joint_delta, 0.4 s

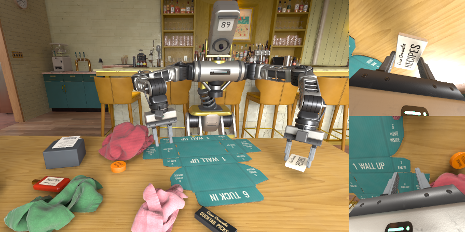R joints 79 48 -76 70 87 -92 7, 531 -325 107, -3 10 -99, 24 -97 -11, 44. L joints 89 23 -109 57 103 -62 -15, 607 161 52, 15 -15 -98, 71 70 0, 58. Torso joints 328. Base. Camera 1191 -316 402, -96 5 -28, 5 100 0

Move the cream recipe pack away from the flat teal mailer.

R500500500499500500500500 L484594527506497487410497 B500500500
